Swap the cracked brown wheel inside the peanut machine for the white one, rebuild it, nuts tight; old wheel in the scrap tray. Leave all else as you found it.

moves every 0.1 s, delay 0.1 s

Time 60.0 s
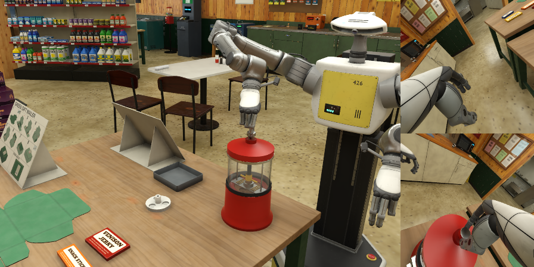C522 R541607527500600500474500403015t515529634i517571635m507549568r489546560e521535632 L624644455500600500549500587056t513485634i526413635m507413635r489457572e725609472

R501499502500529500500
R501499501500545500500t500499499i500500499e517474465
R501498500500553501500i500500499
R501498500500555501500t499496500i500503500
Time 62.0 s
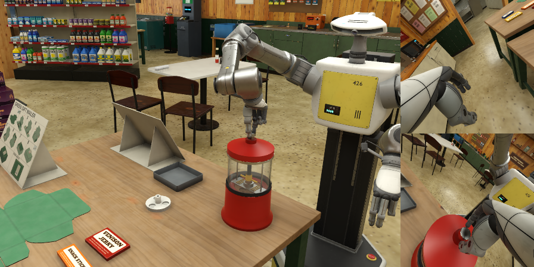C522 R541607527499600501564500577023t514524634i517578635m507547580r489543571e533537588 L624644455500600500549500587056t513485634i526413635m507413635r489457572e725609472

R500500502499555499500
R500500502499555499500
R500499501498556499500
R500498501498556499500
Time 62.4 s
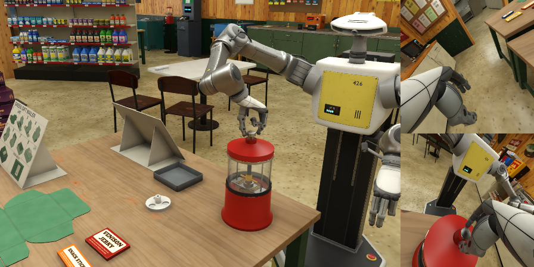C522 R541607527499600502599501510023t514524634i517578635m507547580r489543571e525536605 L624644455500600500549500587056t513485634i526413635m507413635r489457572e725609472

R500498501498556499500
R500499502498555499500
R500498501498555500500e498490544
R501498501498549500500e499492535
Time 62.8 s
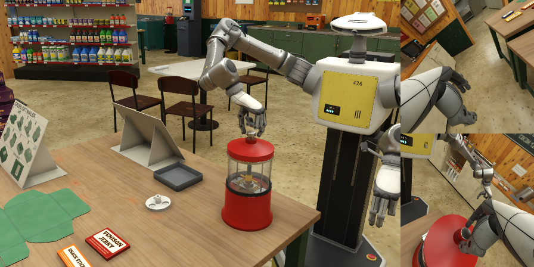C522 R541607527500600502577501437023t514524634i517578635m507547580r489543571e523530624 L624644455500600500549500587056t513485634i526413635m507413635r489457572e725609472

R501498500497529500500
R501498500
hold
R501499501499500500500
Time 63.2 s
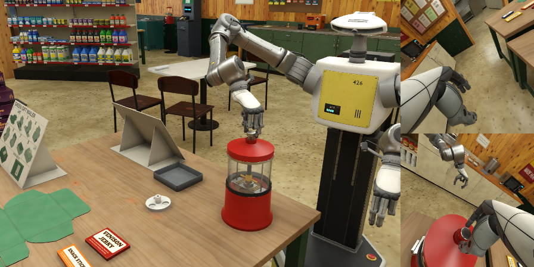C522 R541607527500600500551500414023t514524634i517578635m507547580r489543571e524529629 L624644455500600500549500587056t513485634i526413635m507413635r489457572e724609472

hold
hold
R500499501500500500500
hold
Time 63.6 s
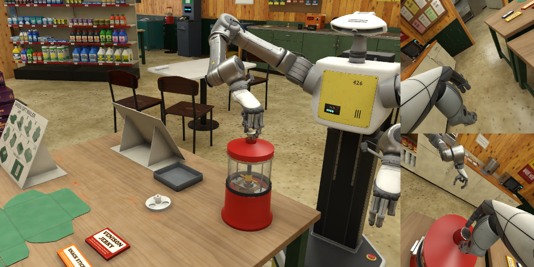C522 R541607527500600499551499414023t514524634i517578635m507547580r489543571e524529629 L624644455500600500549500587056t513485634i526413635m507413635r489457572e725609472

Rt500502500i499499500
Rt501504500i500496500
hold
Rt500504500i500496500
